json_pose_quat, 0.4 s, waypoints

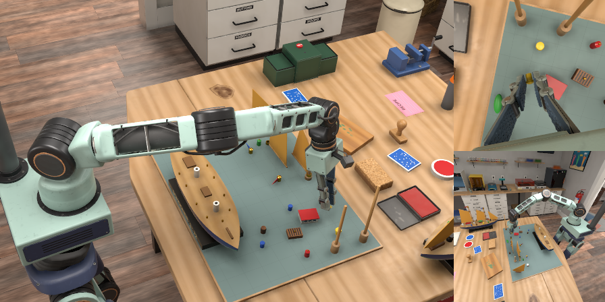R 671 -196 68, 7 -24 -97, -90 -43 4, 16. Base. Camera -90 -999 1254, 35 64 -69, 89 -46 3
{"arm": {"position": [0.671, -0.196, 0.068], "rotation": [0.084, 0.839, -0.529, 0.095], "gripper": 0.016}, "base": [0.000, 0.000, 0.000]}

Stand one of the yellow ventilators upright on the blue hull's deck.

{"arm": {"position": [0.594, -0.155, 0.080], "rotation": [-0.051, 0.832, -0.543, -0.102], "gripper": 0.000}}
